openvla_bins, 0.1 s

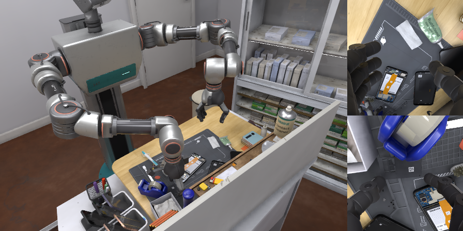R 6 263 910, 5 79 62, -43 -54 73, 52, tips 0 -36 145, 23 103 129, 0 34 147, -23 103 129. L 167 9 1037, 6 80 60, 90 21 -37, 64, tips 0 42 145, 23 -40 147, 0 -40 147, -23 -40 147. Base. Camera 792, -6 -79 -60

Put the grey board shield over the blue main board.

128 130 129 128 128 128 105 128 128 128 128 128 128 128 128 128 128 128 128 128 128 128 128 128 128 131 128 128 128 128 128 128 128 128 128 128 128 128 128 128 128
